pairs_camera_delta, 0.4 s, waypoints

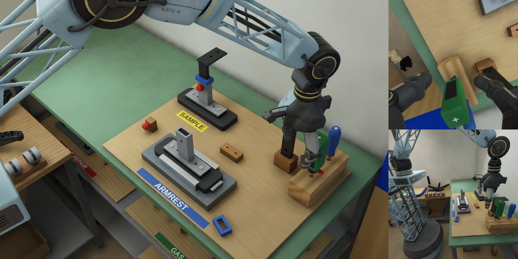R 260 46 1109, 4 71 70, -29 -66 69, 67, tips 0 -46 176, 30 125 157, 0 44 178, -30 125 157. Camera 1872, -6 -71 -70

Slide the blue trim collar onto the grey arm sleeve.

position x=-76 y=+61 z=+10 rotation rx=+1.6 ry=+23.5 rz=+22.5 grip=+1 thumb thumb_x=+0 thumb_y=+0 thumb_z=+0 index index_x=+0 index_y=+0 index_z=+0 middle middle_x=+0 middle_y=+0 middle_z=+0 ring ring_x=+0 ring_y=+0 ring_z=+0
